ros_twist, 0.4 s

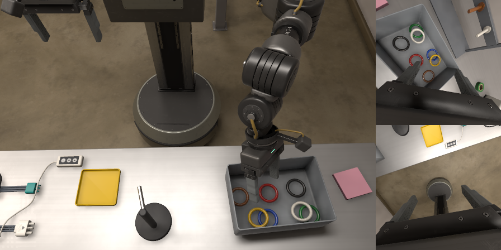R 519 -98 382, 0 0 -100, 0 -100 0, 110. L 759 344 143, 51 16 -85, 73 -60 32, 85. Camera 972 208 799, -49 -8 -87, -6 100 -5

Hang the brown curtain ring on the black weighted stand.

right_twist: {linear: {x: 0.000, y: 0.000, z: 0.000}, angular: {x: 0.00, y: 0.00, z: 0.00}}
right_gripper: {position: 0.110}
left_twist: {linear: {x: 0.038, y: 0.003, z: -0.013}, angular: {x: -0.22, y: 0.09, z: 0.54}}
left_gripper: {position: 0.082}
